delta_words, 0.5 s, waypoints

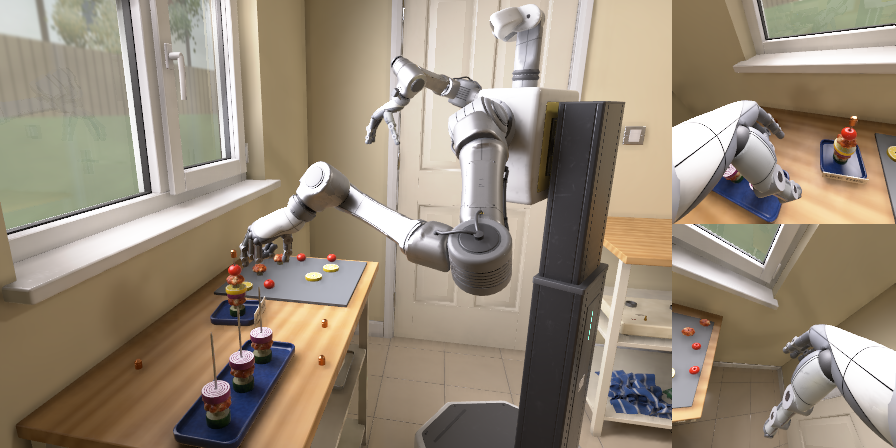R 164 107 1566, 0 100 0, -73 0 69, 104, tips 9 -10 133, 25 112 135, 7 113 135, -11 113 131. L -164 326 928, -18 91 38, 91 0 42, 52, tips 11 -3 134, 16 -95 136, 7 -47 80, -11 -43 71. Base. Camera 536, 0 26 97, 100 1 0

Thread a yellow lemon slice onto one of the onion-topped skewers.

R right 0 L left 22 down 31 away 168 tipaway 0 close 3t501496500i500500500m501500500r500500500 B500500500
